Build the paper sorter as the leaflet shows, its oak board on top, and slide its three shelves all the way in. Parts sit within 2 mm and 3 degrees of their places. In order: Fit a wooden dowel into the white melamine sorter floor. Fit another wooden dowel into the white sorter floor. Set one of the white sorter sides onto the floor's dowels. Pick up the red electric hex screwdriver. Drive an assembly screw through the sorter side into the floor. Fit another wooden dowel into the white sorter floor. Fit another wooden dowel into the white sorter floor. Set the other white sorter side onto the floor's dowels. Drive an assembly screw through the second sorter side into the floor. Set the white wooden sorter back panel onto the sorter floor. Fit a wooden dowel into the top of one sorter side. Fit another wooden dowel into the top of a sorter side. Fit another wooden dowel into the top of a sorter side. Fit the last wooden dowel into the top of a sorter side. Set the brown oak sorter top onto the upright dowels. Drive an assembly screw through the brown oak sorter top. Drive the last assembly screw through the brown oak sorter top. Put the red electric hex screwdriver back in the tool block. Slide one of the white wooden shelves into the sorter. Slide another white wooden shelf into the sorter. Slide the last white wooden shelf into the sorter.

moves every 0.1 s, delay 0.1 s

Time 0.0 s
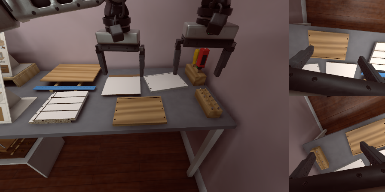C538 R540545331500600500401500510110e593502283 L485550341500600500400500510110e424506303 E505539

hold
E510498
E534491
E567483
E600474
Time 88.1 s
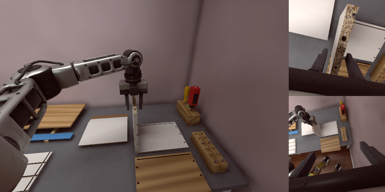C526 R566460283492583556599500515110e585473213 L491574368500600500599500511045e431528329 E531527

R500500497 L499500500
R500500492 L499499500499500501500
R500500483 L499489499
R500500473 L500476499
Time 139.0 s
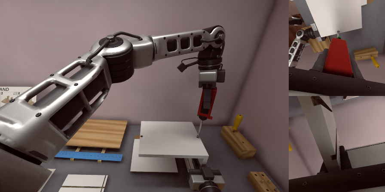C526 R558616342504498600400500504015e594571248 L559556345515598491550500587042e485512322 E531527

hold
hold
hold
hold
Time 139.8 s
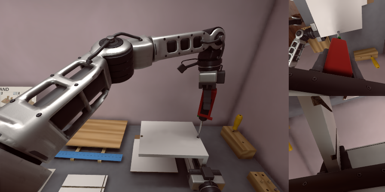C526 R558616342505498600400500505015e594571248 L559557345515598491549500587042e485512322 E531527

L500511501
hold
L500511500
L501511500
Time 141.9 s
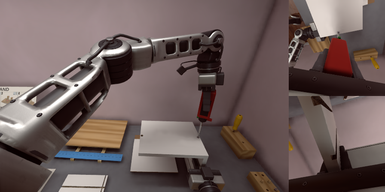C526 R558616343506498600400500506015e594572248 L559558345515598491548500588042e484513323 E531527

L500499500500504501500
L500491500500503500500
L500486499500502500500
L499483498
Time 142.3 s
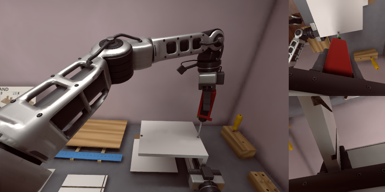C526 R558616342506498600400501506015e594571247 L559558345515598491548501588042e484513322 E531527

L499484498500502499500
hold
L499498500
hold
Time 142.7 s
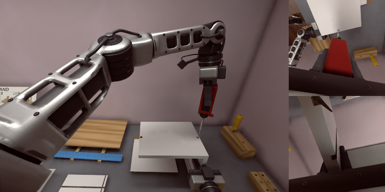C526 R558617342502498600400500502015e595571248 L559553345516598491549500587042e485511322 E531527

hold
hold
L500501500
L500501500
hold
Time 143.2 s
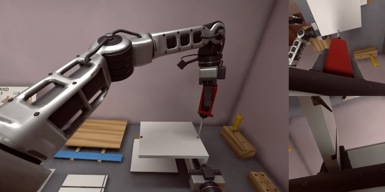C526 R558616342502498600400500502015e595571248 L559554344516598491549501587042e485511322 E531527

hold
L500495500
L500489499
L499482497501503500500
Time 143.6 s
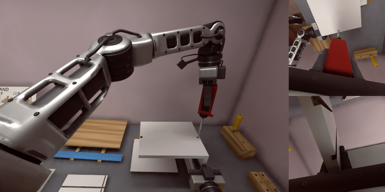C526 R558616342502498600400500502015e595571248 L559553345516598491549501587042e485511322 E531527

L496479494501506501500
L490479484501512501500
L483481472501519501500
L476483461501524501500
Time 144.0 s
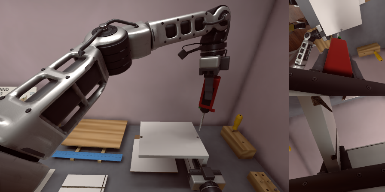C526 R558616342502498600400500502015e595571248 L556545339513599490560500580042e483507320 E531527

L472485454501528501500
L470487450500530501500
L469490449500530501500
L469491449499529501500
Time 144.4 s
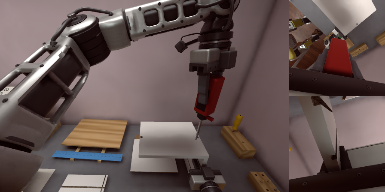C526 R558616342502498600400500502015e595571248 L543539320508599488587499549042e471502323 E531527

L469492450499529501500
L472493455499527501500
L477495462498522501500
L485497474498515501500
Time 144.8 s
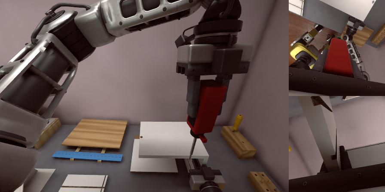C526 R558616342502498600400500502015e595571248 L531536300501599486599500510042e463501323 E531527

L491498486499510500500
L496499494
hold
hold
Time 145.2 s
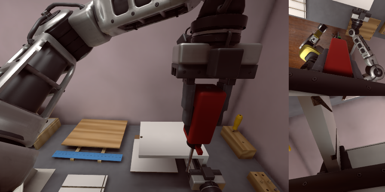C526 R558616342502498600400500502015e595571248 L527535294499599484600500498042e461501323 E531527

hold
hold
hold
L501498500
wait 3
R500498501
R500495501
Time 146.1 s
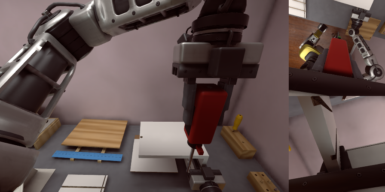C526 R558616342502498600400500502015e595571248 L527535294499599484600500498042e461501323 E531527

R500488501
R500482502500500503500
R500480502502500506500
R500485501503500510500
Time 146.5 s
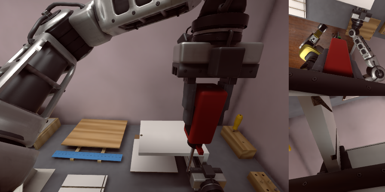C526 R558614342503502600400500503015e597568247 L527535294499599484600500498042e461501323 E531527

R500491500502500514500
R500495500502500517500
R499496500502500518500
R500497500502500519500e500504497
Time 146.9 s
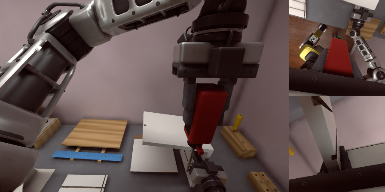C526 R558610343503501600402482503015e598568246 L527535294499599484600500498042e461501323 E531527

R500497500502501520500
R499498500502500519500
R498498499502500519500
R499498499502500519500
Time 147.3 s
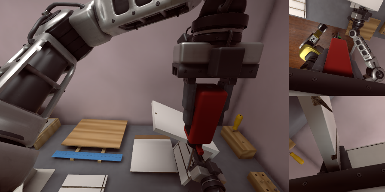C526 R558610343503501600410456503015e598571244 L527535294499599484600500498042e461501323 E531527

R498498499502500519500
R498498500502500519500
R498499500501500519500e499504498
R499498499502500519500
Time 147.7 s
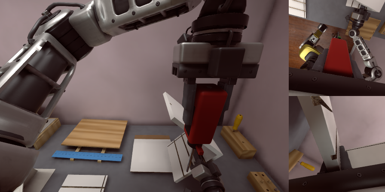C526 R557610343503500600427432503015e598574242 L527535294499599484600500498042e461501323 E531527

R498498499502500519500
R498499499502500518500
R499499500502500518500
R498500499502500518500
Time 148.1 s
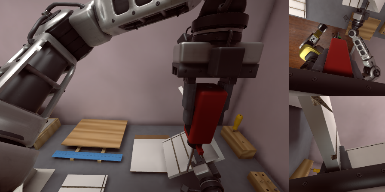C526 R557611343503501600449414502015e597576240 L527535294499599484600500498042e461501323 E531527

R498499499502500518500
R498499499502500518500e498504497
R499500499502500518500
R498500500502499517500
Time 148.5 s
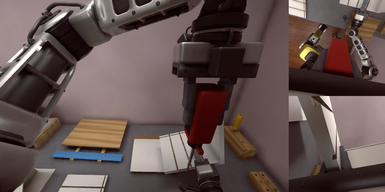C526 R556612343503501600475403501015e596579238 L527535294499599484600500498042e461501323 E531527

R497501499501499517500
R498500499502500517500
R498501499502500517500
R498501500502500517500
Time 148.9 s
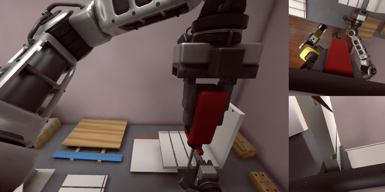C526 R555613342503501600503400501015e595582236 L527535294499599484600500498042e461501323 E531527

R498501499502500517500
R498501499502500517500e497504498
R498502499502500517500
R498501500502500516500
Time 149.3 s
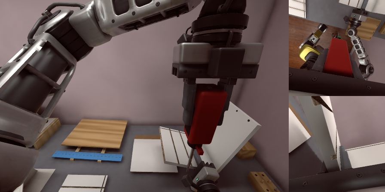C526 R555615342503501600531405500015e593585235 L527535294499599484600500498042e461501323 E531527

R498502499502500516500
R498502499502500516500
R498503499502500516500
R498502500502500516500
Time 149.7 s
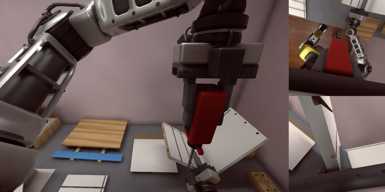C526 R554617342503500600556417499015e591588233 L527535294499599484600500498042e461501323 E531527

R498503499502500516500e496504499
R499503499501500516500
R499504499501500516500
R499503500502500516500
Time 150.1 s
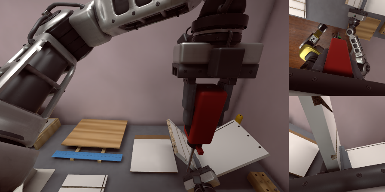C526 R553619342503501600577437498015e589590232 L527535294499599484600500498042e461501323 E531527

R499503500502501516500
R499503499502501516500
R499503499502500516500
R500503499502500516500e497502500
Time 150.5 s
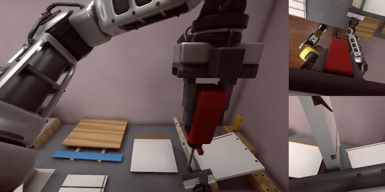C526 R553621342503501600592461497015e587593231 L527535294499599484600500498042e461501323 E531527

R500504499502500516500
R500504500502500514500
R500504500501500512500
R500504500501501509500
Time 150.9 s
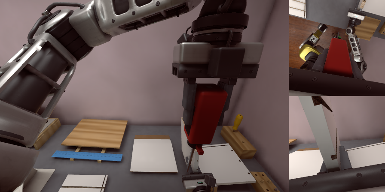C526 R553624342503500600599487498015e585594231 L527535294499599484600500498042e461501323 E531527

R499507499502501505500
R499509499502500501500
R500510499
R500509499
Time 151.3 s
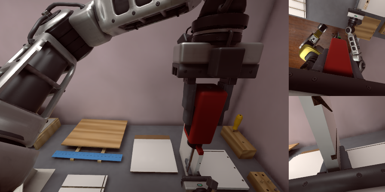C526 R553628342503500600600499497015e583595231 L527535294499599484600500498042e461501323 E531527

R499507499
R500504500
R500504499502500499500
hold
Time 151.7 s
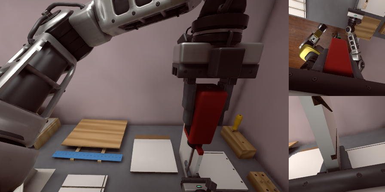C526 R553631343503501600600499497015e581596232 L527535294499599484600500498042e461501323 E531527

hold
hold
R500499500501500498500
hold
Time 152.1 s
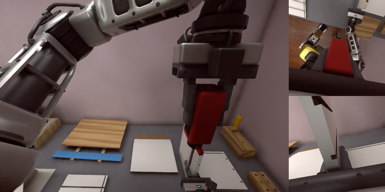C526 R553631343503501600600499497015e581596232 L527535294499599484600500498042e461501323 E531527

hold
hold
R500498500 L500499500
hold
hold
